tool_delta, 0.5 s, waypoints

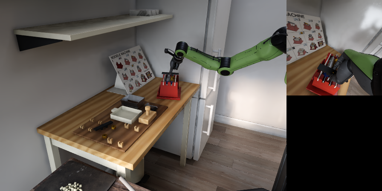R 178 467 1393, -25 97 8, 21 -2 98, 6, tips 15 32 124, 15 61 125, 7 45 63, -10 43 56. Base. Camera 1467, 0 41 91, 100 0 0

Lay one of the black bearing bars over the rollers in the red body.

R497497525501501498494t502520493i503481493m500500500r500500500 B500500499
